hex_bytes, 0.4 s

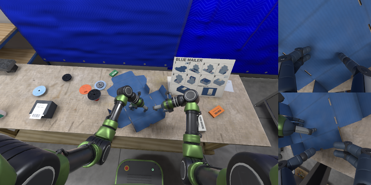R 133 777 361, -37 92 12, 92 34 21, 40, tips 0 -29 130, 12 28 131, -12 28 131. L -2 870 407, 7 100 3, 96 -6 -27, 71, tips 0 44 145, 12 -43 145, -12 -44 146. Base. Head 3 57. Camera 1792, 0 84 54, 100 0 0

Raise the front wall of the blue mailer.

7A493F7F876BA445BCAE1800800800800800800800800800800800800800800800705800800800800800800800812803800800800800800
